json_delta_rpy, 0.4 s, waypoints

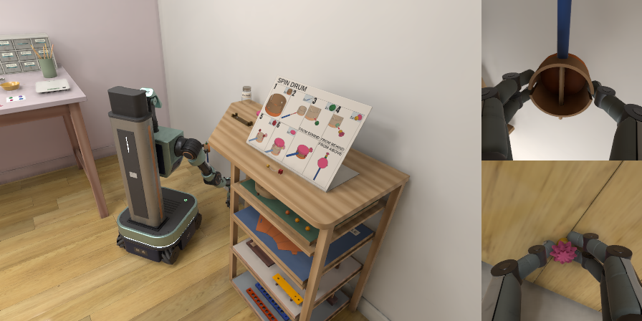R 468 -345 17, 0 0 -100, -3 100 0, 14, tips 0 -17 146, 12 15 146, -12 14 146. L 649 -32 388, 50 -86 10, 86 50 8, 65, tips 0 42 146, 12 -40 147, -12 -41 147. Base. Camera -1232 -988 1544, 81 28 -52, 34 -94 3

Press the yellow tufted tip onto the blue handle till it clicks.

{"right": {"position": {"x": -1.3, "y": 1.6, "z": -1.4}, "rotation": {"roll": 0.3, "pitch": 0.1, "yaw": -0.1}, "grip": 0.00, "thumb": {"thumb_x": 0.0, "thumb_y": 11.0, "thumb_z": -3.7}, "index": {"index_x": 0.0, "index_y": -7.3, "index_z": -1.7}, "middle": {"middle_x": 0.0, "middle_y": -7.2, "middle_z": -1.6}}, "left": {"position": {"x": 0.1, "y": 0.0, "z": 0.0}, "rotation": {"roll": 0.0, "pitch": 0.1, "yaw": 0.0}, "grip": 0.40, "thumb": {"thumb_x": 0.0, "thumb_y": -20.0, "thumb_z": -3.0}, "index": {"index_x": 0.0, "index_y": 14.2, "index_z": -1.3}, "middle": {"middle_x": 0.0, "middle_y": 15.1, "middle_z": -2.0}}, "base": {"forward": -0.1, "left": 0.0, "turn_left": 0.0}}
